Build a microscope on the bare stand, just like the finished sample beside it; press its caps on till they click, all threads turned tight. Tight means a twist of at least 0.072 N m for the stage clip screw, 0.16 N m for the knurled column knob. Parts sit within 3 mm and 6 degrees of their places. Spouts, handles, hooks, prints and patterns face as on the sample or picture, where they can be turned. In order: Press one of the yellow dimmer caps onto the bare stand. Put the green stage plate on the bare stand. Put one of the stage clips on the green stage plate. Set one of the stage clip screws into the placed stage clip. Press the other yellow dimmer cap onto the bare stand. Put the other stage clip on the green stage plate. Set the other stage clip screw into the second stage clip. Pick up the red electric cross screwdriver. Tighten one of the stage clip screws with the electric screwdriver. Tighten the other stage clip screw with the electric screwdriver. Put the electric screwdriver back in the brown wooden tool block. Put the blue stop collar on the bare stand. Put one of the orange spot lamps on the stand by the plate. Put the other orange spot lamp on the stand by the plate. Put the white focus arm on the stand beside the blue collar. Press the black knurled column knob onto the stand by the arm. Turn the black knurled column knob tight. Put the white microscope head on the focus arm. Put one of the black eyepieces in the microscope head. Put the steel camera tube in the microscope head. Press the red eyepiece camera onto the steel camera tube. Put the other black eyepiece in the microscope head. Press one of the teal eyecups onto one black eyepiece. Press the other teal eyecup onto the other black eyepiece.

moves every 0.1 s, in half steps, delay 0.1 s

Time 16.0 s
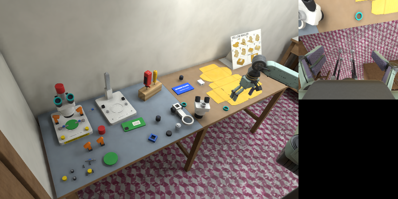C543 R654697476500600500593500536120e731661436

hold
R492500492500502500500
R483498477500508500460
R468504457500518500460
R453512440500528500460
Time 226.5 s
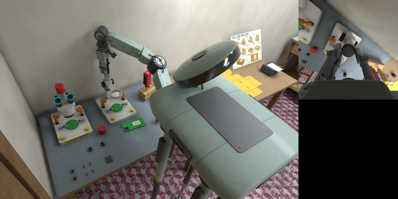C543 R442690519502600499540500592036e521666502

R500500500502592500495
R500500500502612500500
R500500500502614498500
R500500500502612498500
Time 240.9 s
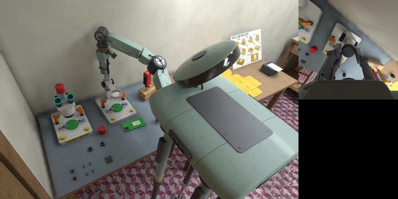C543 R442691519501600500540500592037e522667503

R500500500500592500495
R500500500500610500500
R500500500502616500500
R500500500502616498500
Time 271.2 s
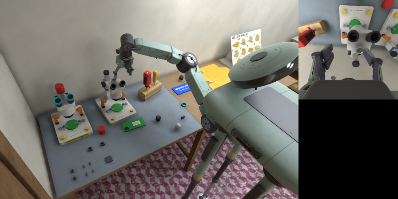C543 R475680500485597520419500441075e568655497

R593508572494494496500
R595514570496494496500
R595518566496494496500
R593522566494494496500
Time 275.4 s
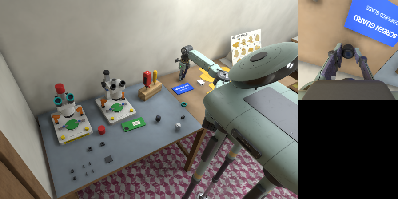C543 R583746585500600500437500422032e631692509

R487436477506498502500
R478422459510496504500
R467420442510496504500
R461424432510496504500
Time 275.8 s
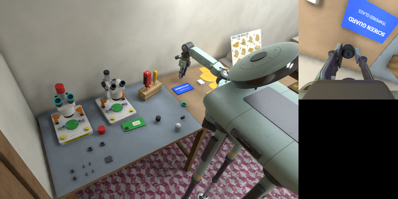C543 R580735581498600504439502421032e635687507

R457430426510494504500
R455430426510494506500e527476481
R453430426510494506500
R453430426510496506500
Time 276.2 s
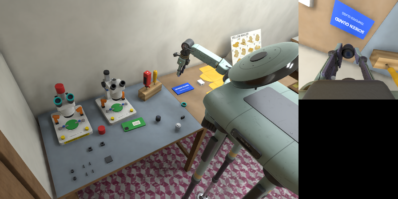C543 R572720566495599513441507419032e643680502

R455432430508496506500
R461434438508496504500
R470448455
R479464471502498502500
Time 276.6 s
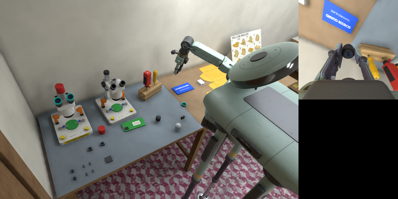C543 R563706552491598519443511418032e645673499

R489482487
hold
hold
hold
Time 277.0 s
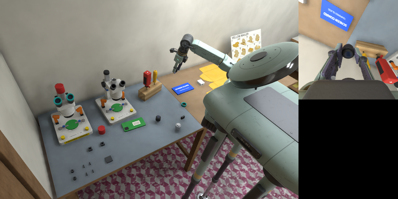C543 R560701548489597520444511418032e644670498

B500501500
B499505500
B498510500
B497516500
B497521500
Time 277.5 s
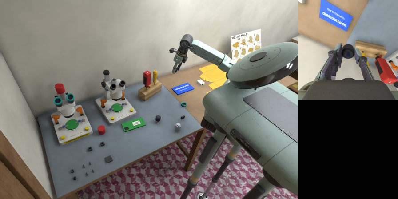C543 R558701546489597520444511418032e641671496

B496526500
B495530500
B494535500
B493538501
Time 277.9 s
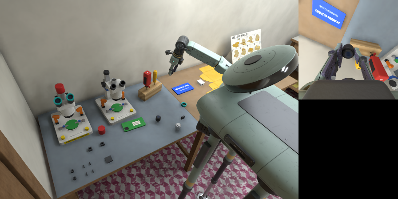C543 R551702540489597520444511418032e635671491

B493541501
B493542500
B493544500
B492544500
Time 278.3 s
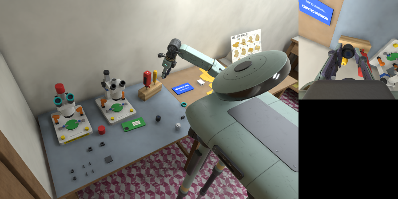C543 R536701528489597520444511418032e618670477

B492544501
B492544500
B493543500
B493540500
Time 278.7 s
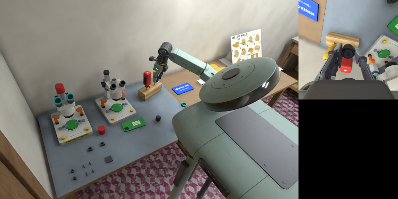C543 R523701517489597520444511418032e607670468

B494537501
B494534500
B495531500
B496527500
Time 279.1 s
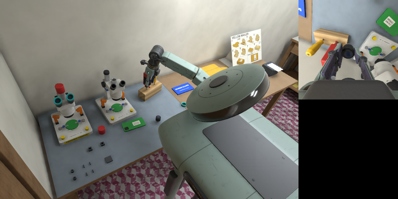C543 R511701507489597520444511418032e595670457

B496521500
B497516500
B498511500
hold
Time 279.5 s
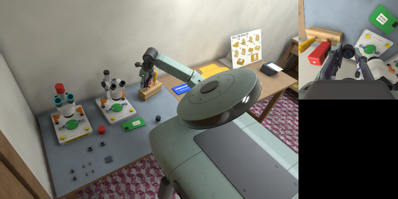C543 R503701500490597520444511418032e587670451

hold
R502500500
hold
hold
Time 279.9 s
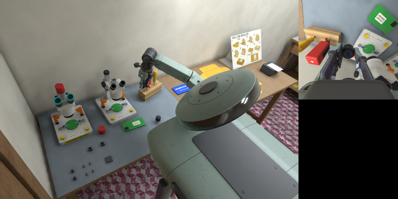C543 R503701500489597520444511418032e587670450

hold
hold
R492484492502498502500
R481470483506498502500
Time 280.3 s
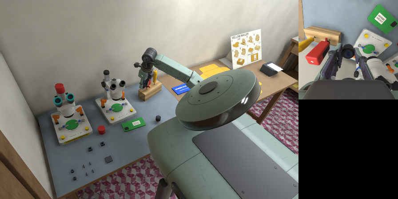C543 R502700499489597520445511417032e586670450

R469456471510496504500
R460446462514494507500
R452438458516492509500
R446432454518492511500
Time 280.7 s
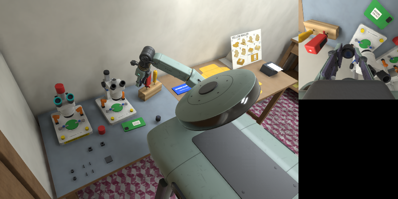C543 R494690492484594529447516417032e585665449

R444434453518492511500
R442436453518492511500
R440452459518492511500e472484507
R441470471516492509500e463510524
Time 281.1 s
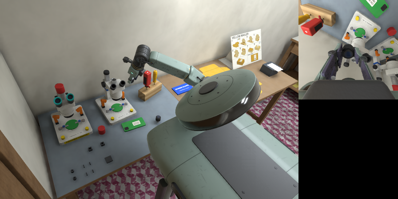C543 R484678483476589538450523416032e582659448

R454494488510494506500e469522527
R472512503
R490514508
R498506504
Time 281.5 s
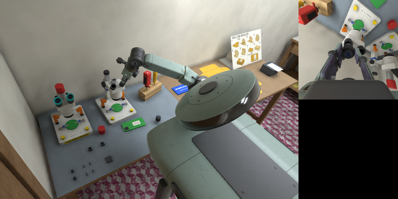C543 R476678481472586542452526416032e576661452

hold
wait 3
R500502500
R498506502
R498510504
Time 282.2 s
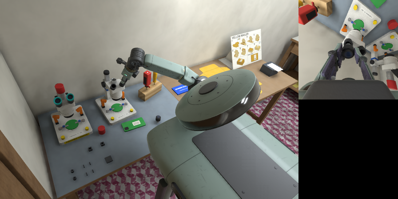C543 R476678482472586543452526416032e576662452

R498510506
R498510506
R496510504
R496510504
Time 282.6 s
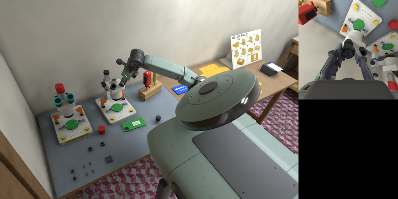C543 R475680483472586543452526416032e576663453

R496510504
R498510506
R498510506
R496510506
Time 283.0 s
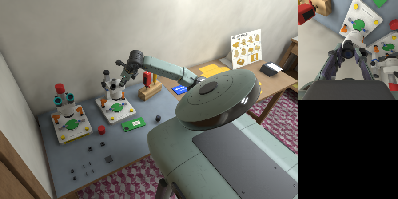C543 R474682484472586542452526416032e575664453

R496510504
R496510504
R498510504
R498510506
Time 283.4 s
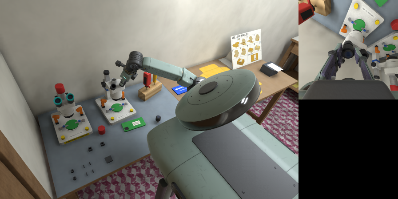C543 R474684485472586543452526416032e575665454

R498510506
R496510506
R496510504
R500502502500500500500
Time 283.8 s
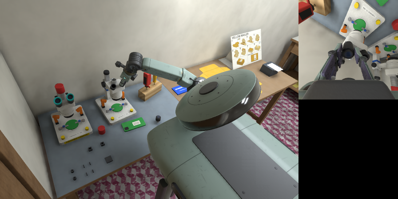C543 R473686485471586543452526416032e575665454

R500500500
hold
hold
hold
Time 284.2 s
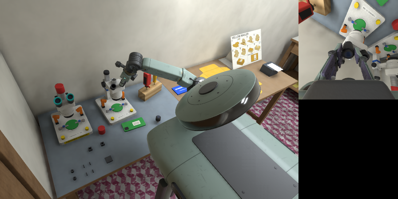C543 R473686485471586543452526416032e575665454

hold
R500500500500500500514
R500498500
hold
hold
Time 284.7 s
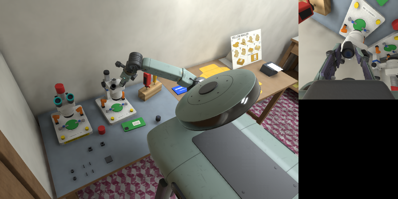C543 R473685485471586543452526416043e575665454

hold
hold
R506484490
R513464481
R523448471498500498500
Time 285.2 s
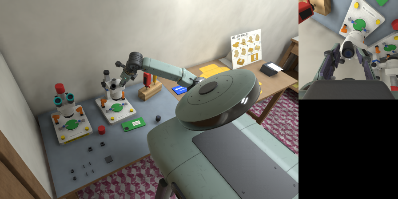C543 R474684485471586543452526416046e575665454

R536446466496502498508
R560462461492504496500
R586486456488506491500
R602514459484506491500
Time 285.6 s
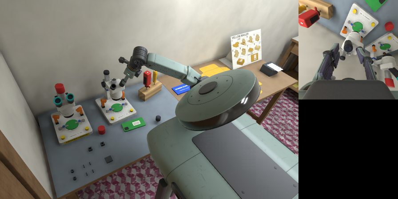C543 R481674478473587541451524416053e579660450

R606536465484508491500
R601548473484506491500e578528457
R601554473484506489500e581520444
R601556475484508491500e577522439
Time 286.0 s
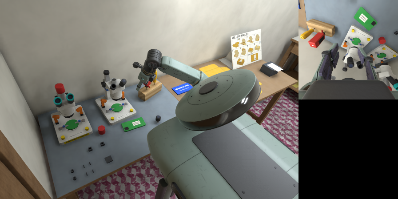C543 R505681470481593532448518416054e599666439

R599558474484508491500e575516429
R597562476482506491500e571518425
R597564476482506491500e566508415
R595566478484506491500e560522421
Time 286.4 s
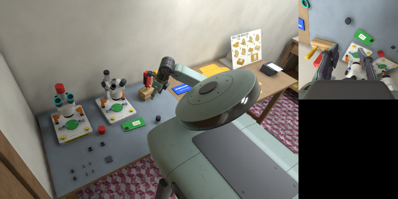C543 R526694465488597522445512417054e614670423

R591564478484508491500e550516422
R589568480484508491500e544512420
R589572480484506491500e537522428
R583574482486506493500e533534437
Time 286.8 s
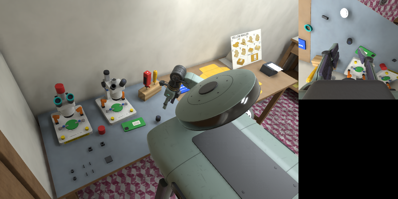C543 R545708460494599512441507419054e624674407

R579580482484506493500e525514435
R567584485486506493500e517506445
R551584486488506493500
R530570493
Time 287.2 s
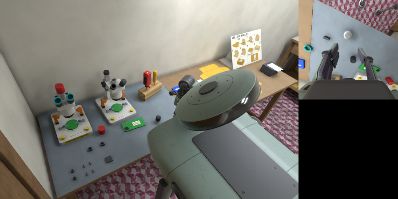C543 R560725457498600502438501421054e628679396

R514550497
R504526498500500498500
hold
hold
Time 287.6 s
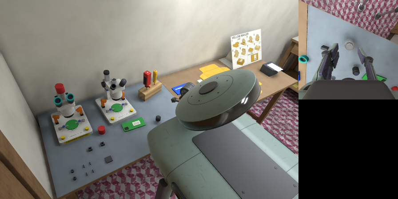C543 R563734456500600500437500422054e629682395

hold
hold
R496518498
R494536494
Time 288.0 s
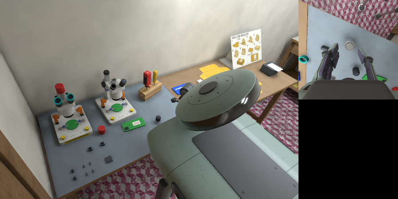C543 R563734456500600500437500422054e629682395

R494548494
R498548496500500500460
R500542500500500500460
R500530500500500500460
